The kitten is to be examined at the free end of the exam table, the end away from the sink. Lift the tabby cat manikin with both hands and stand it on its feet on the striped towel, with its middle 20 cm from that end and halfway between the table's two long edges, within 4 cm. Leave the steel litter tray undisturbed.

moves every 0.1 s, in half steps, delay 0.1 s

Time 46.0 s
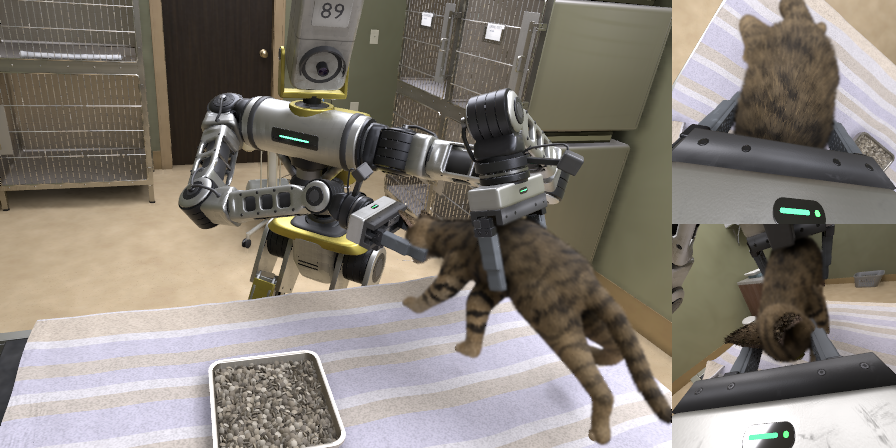C525 R549590428583510445445500416059e442603490 L573584400528591470426501433102e600569466

R527514502500488500500 L537502515497484500500e517506523
R517520501500494500500 L523508509498490499500
R507514501500498500500 L508502506498494499500
R500506500
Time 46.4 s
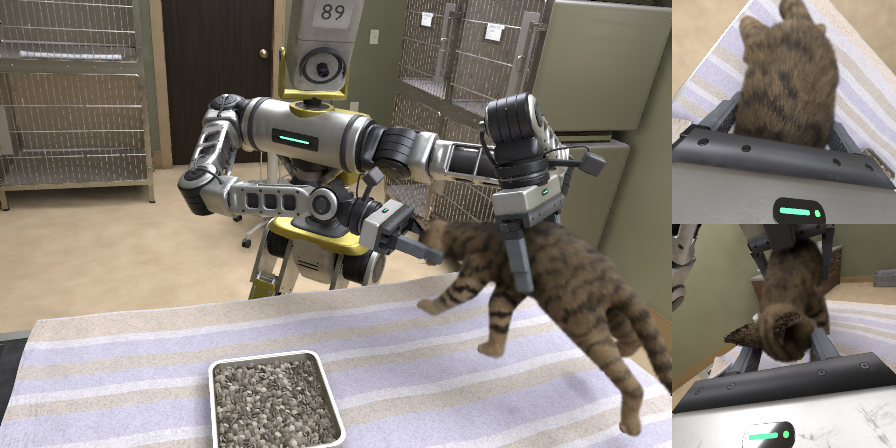C525 R554592429588510453453500412059e443598489 L581587403531591472432501427102e602571469

hold
hold
hold
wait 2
L496486505
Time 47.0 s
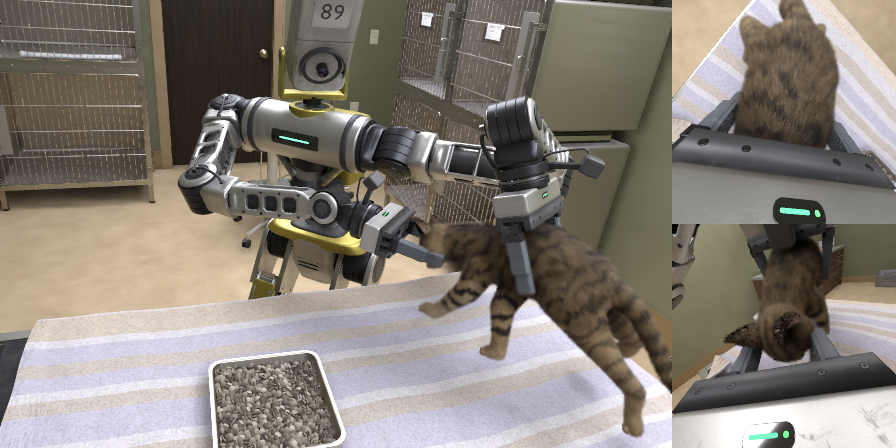C525 R554593428588510453453500412059e443597489 L581587403531591472432500426102e603571469

hold
hold
hold
R500514500 L497504503
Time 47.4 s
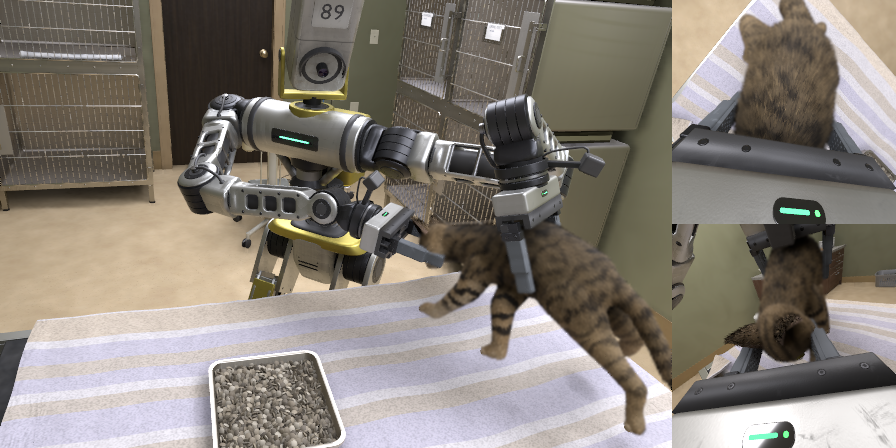C525 R554593429588510454453500412059e443597488 L581587403531591472432500426102e603571469

R500528500500500500500 L499520504500496500500
R502538501 L500530503500494500500
R502538501 L500530503
R502534501 L499526504
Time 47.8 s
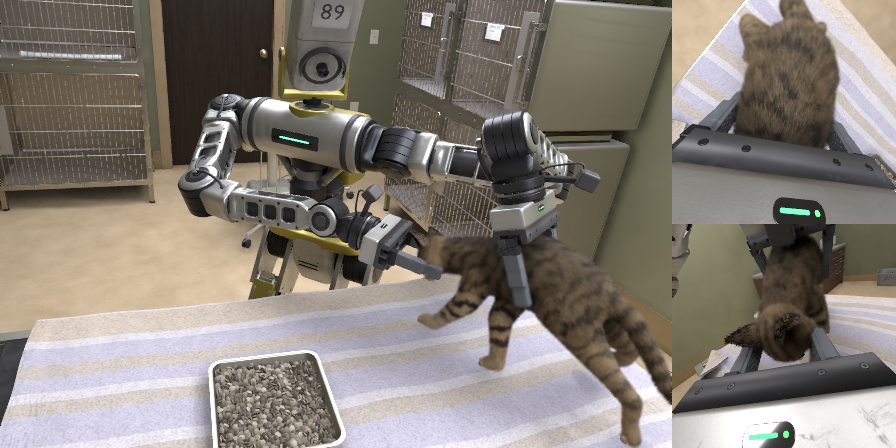C525 R554601428588510454454500411059e443600489 L581594403532591472433501426102e604574471

R502528501 L499520504
R500520500 L497512503
R500514500 L497504503
R500508500 L497498503
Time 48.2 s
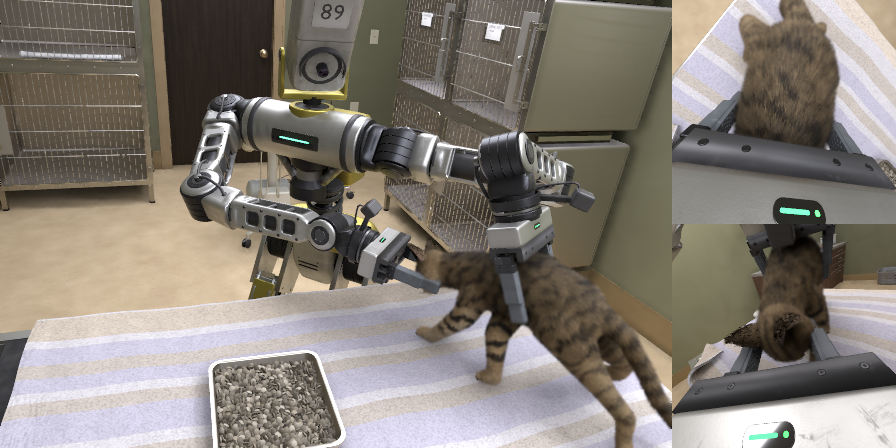C525 R554605429588510454454500411059e443602490 L581599403532591472433501426102e605575472

R500506500 L497496503
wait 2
R499500502500500500500 L497490503500498500500
hold
R499500502
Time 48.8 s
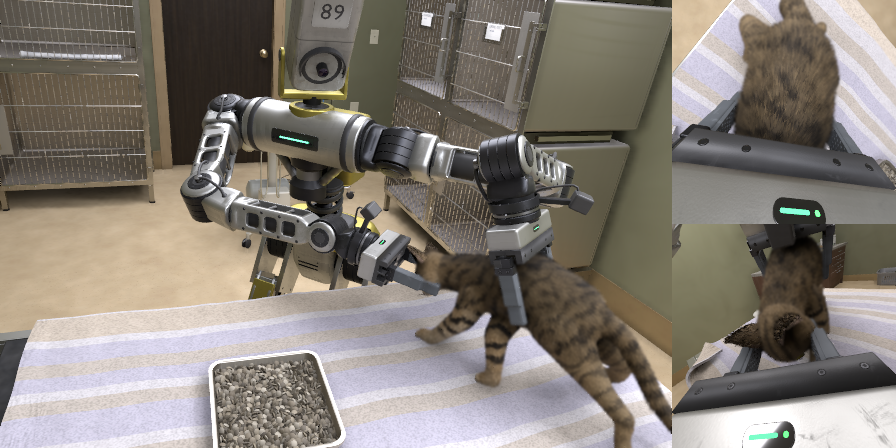C525 R554606429588510454454500411059e443602490 L581600403531591472433500426102e605576472

hold
R499498502
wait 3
R499500502500500500540 L497490503500498500510
R499500502500500500540 L499498502500500500500
R500498500500500500530
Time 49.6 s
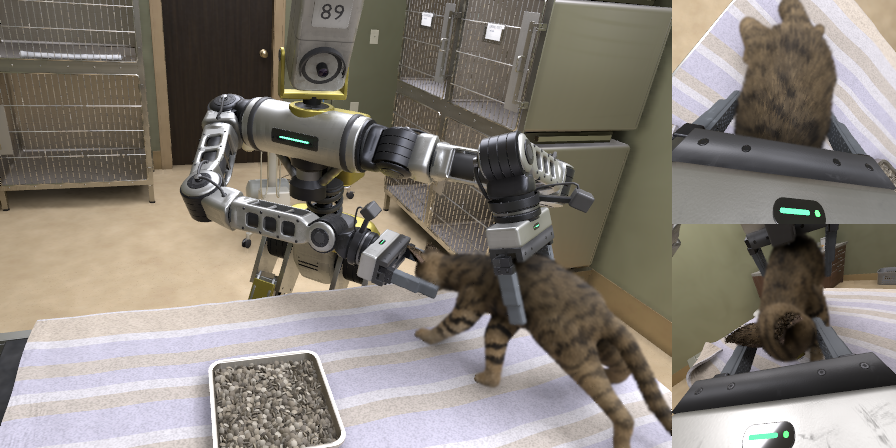C525 R554606429588510454454500411091e443602490 L581599403531590471433500426110e605576472

hold
hold
R486498507 L496490505500498500500
R470498514500502500500 L489474509
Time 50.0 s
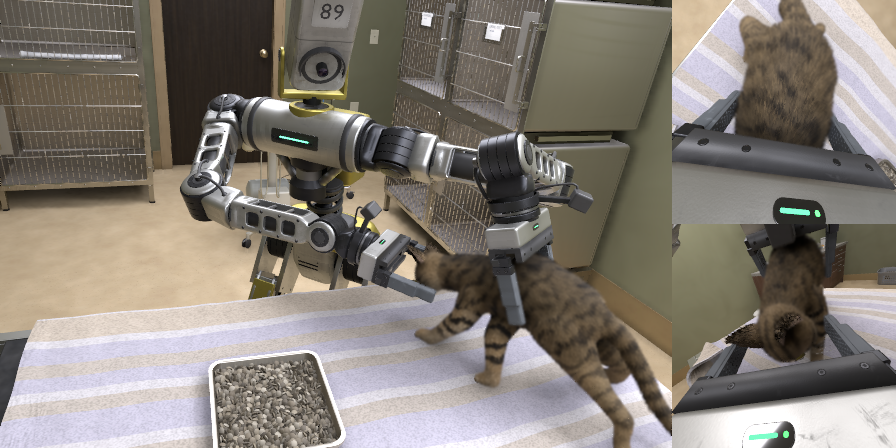C525 R554606429588510454454500411106e443602490 L581599404532591472433500426110e605576472

R462498517 L485464511500498500500
R467496517 L488468511
R474496515 L491472508
R476498513 L491474508
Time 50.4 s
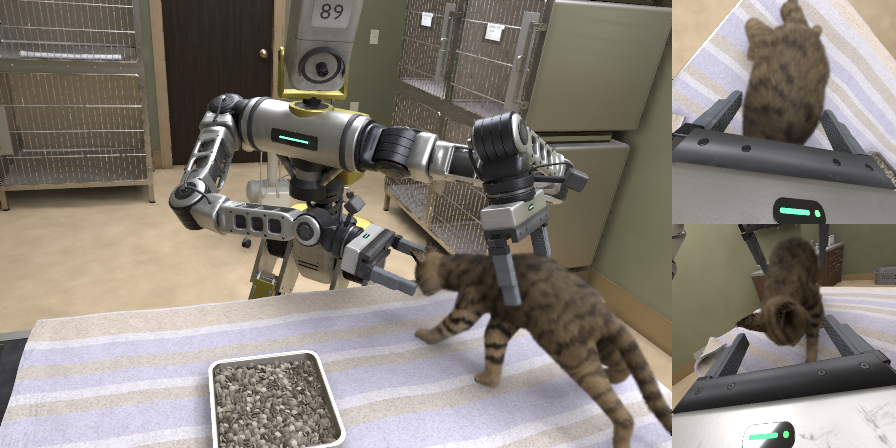C525 R546605433588510453453500412106e435609493 L578592406532591472434500425110e604573470

R476496513 L488474508e494482498
R474496515 L489472509e496472502
R458494522 L486456514e496448507
R440494530 L479436519e492430512
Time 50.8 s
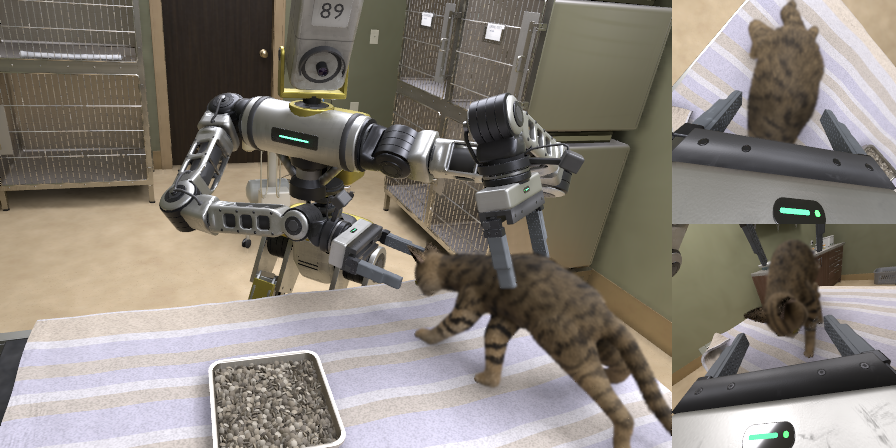C525 R541605436588510454453500412106e431611495 L576587408532591472434500425110e603570470

R439492532 L478432520e490430512
R453494528 L487456512e492458506
R474496515 L497486503e496484502
hold
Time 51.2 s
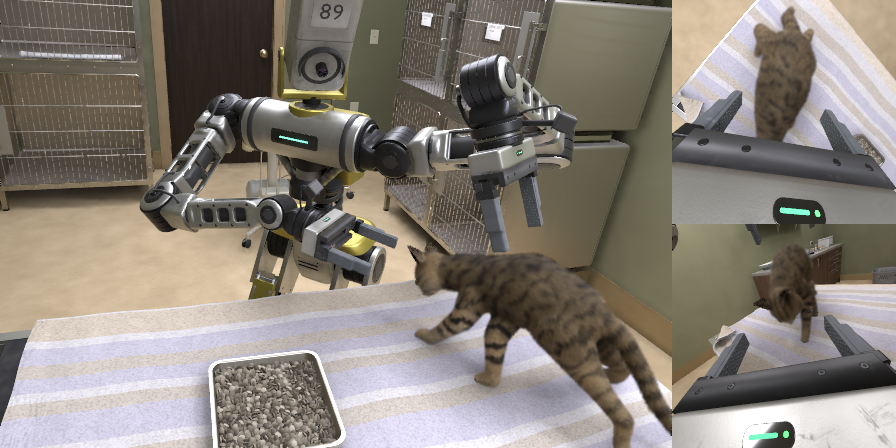C525 R529603442588510453453500412106e418614500 L572576411532591472434500425110e601557472

hold
hold
hold
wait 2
L501504498
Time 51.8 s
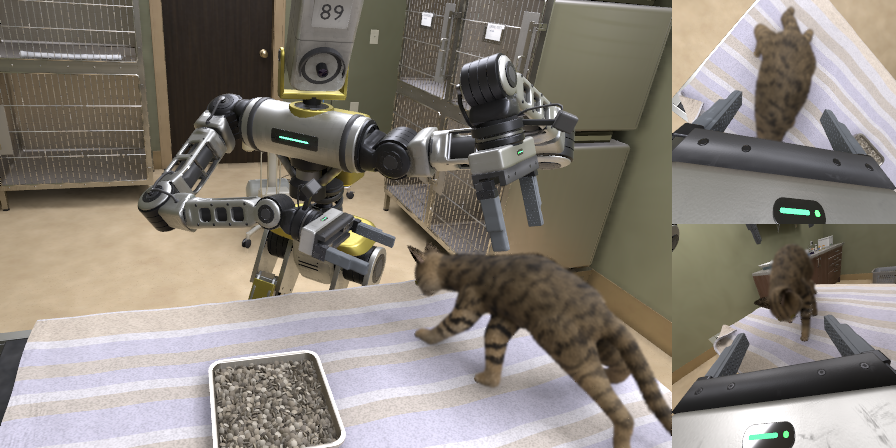C525 R529603442588510454453500412106e418614500 L572576411532591472434500425110e601557472

hold
hold
hold
L509482489492500491500
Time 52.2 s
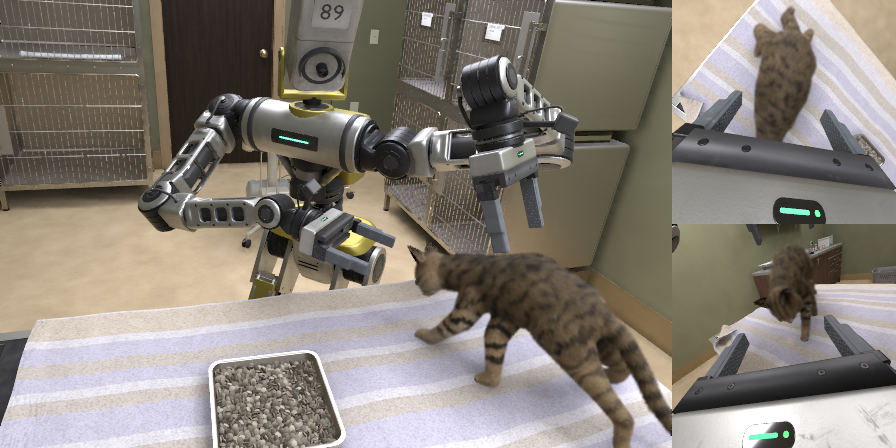C525 R529603442588510454453500412106e418614500 L573576411532591472434500425110e601558472

L518462479484500481500
L522448471480500478500
L524442468477500475500e491488492
L526444470475500474500e492496491
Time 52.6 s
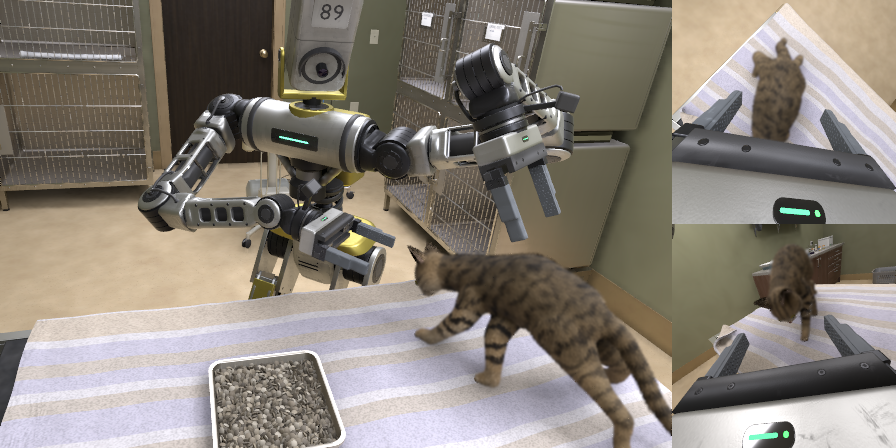C525 R529603442588510454453500412106e418614500 L577566405545580460434500425110e599554471

L523450473478500476500e494498492
L515458479483500480500e495498493
L510470485489500485500e497500495
L506486492
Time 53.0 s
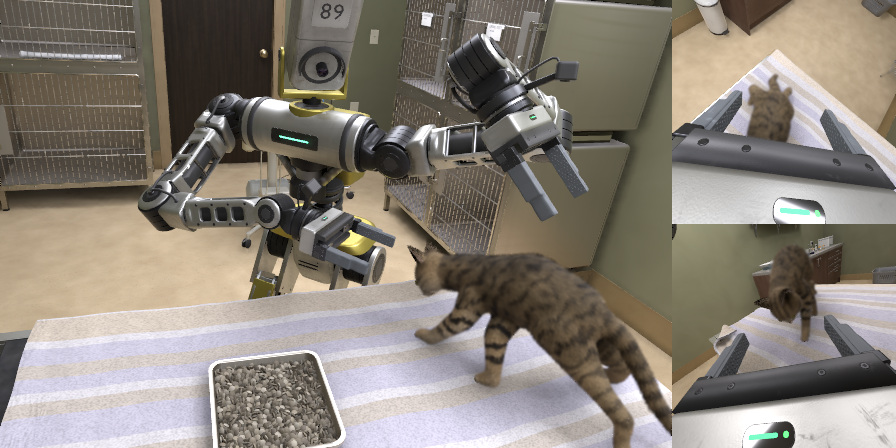C525 R529603442588510454453500412106e418614500 L581558401555567451434500425110e599554470

L503496497498500499500
hold
hold
hold
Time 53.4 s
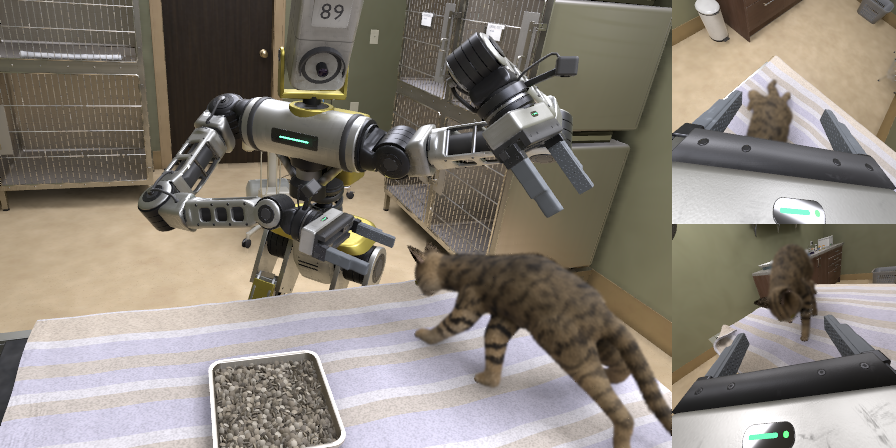C525 R529603442588510454453500412106e418614500 L581557400557566450434500425110e598554470

hold
hold
hold
hold
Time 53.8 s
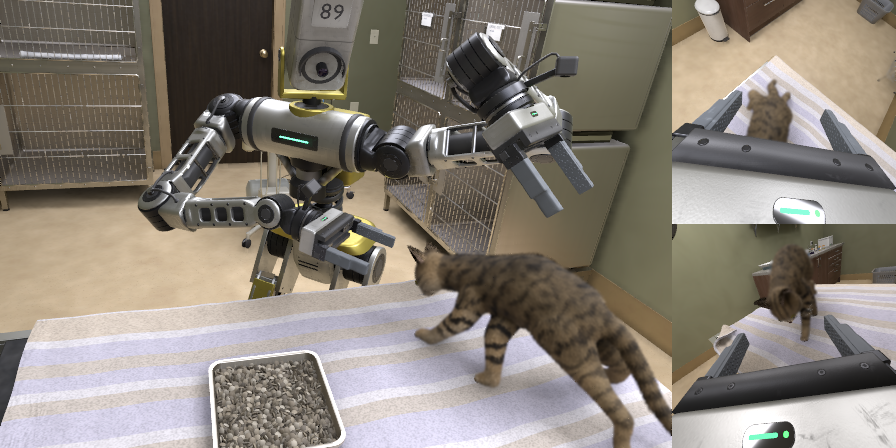C525 R529603442588510454453500412106e418614500 L581557400557566450434500425110e598554470

hold
hold
hold
hold
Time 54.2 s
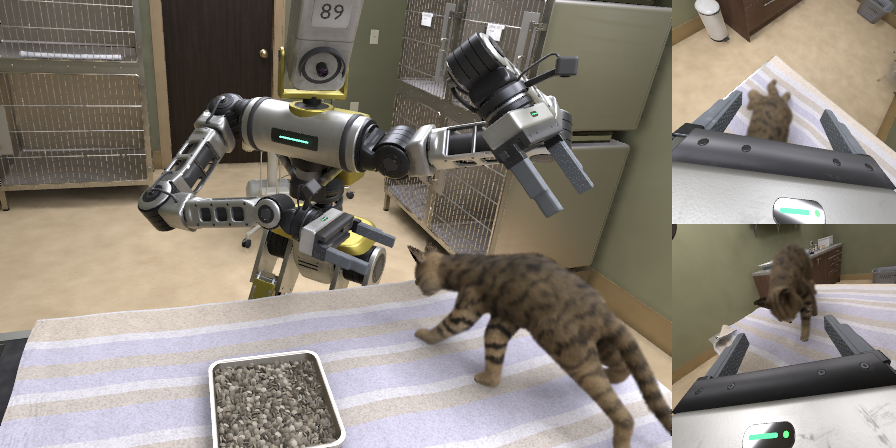C525 R529603442588510454453500412106e418614500 L581557400557566450434500425110e598554470

done
